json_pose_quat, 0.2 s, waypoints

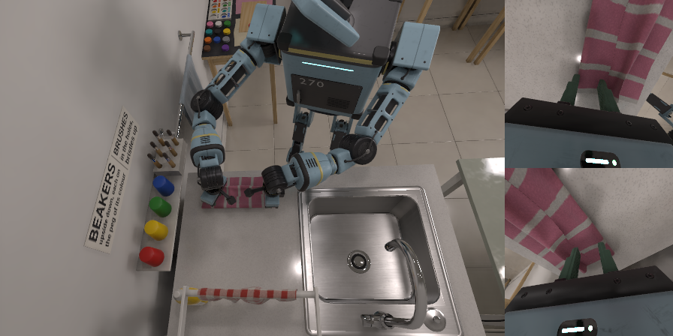R 590 -291 951, 3 -16 -99, 99 -10 5, 34. L 531 -89 939, 3 -13 -99, -94 -33 2, 34. Base. Camera 870 84 1975, -39 -24 -89, -34 94 -11
{"right": {"position": [0.590, -0.291, 0.951], "rotation": [0.069, 0.742, 0.666, -0.042], "gripper": 0.034}, "left": {"position": [0.531, -0.089, 0.939], "rotation": [0.046, 0.815, -0.575, 0.048], "gripper": 0.034}, "base": [0.000, 0.000, 0.000]}

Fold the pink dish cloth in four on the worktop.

{"right": {"position": [0.593, -0.292, 0.950], "rotation": [0.079, 0.686, 0.722, -0.051]}, "left": {"position": [0.531, -0.090, 0.939], "rotation": [0.041, 0.815, -0.576, 0.051]}, "base": [0.001, 0.000, 0.000]}
